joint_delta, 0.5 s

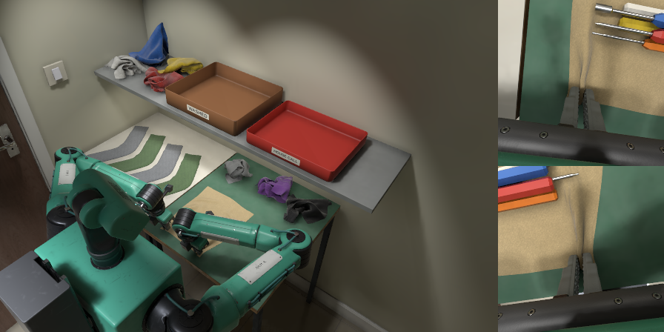R joints 83 11 -97 122 -112 92 -68, 394 47 795, 22 0 -98, 0 -100 0, 7. L joints 73 60 -88 141 -117 87 -98, 401 224 795, 22 0 -98, 0 -100 0, 8. Torso joints 514. Base. Camera -193 -590 1960, 61 44 -66, 60 -80 3

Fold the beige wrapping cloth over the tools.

R499493500492500499499499 L498489499498498504508499 B500500500
